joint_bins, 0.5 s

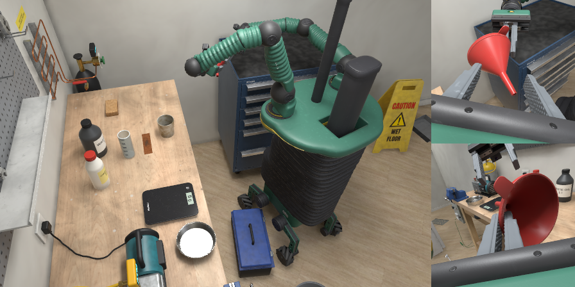R joints 2 76 73 64 15 64 81, 415 286 278, -54 83 -15, 83 56 6, 7. L joints 81 13 13 107 49 95 33, 345 393 332, 57 -66 -49, -82 -50 -28, 70. Torso joints 669. Base. Camera -807 1045 1211, 59 -34 -73, -50 -87 0

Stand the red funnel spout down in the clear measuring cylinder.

96 107 109 94 95 142 117 0 107 123 136 95 88 116 125 163 128 128 128 128
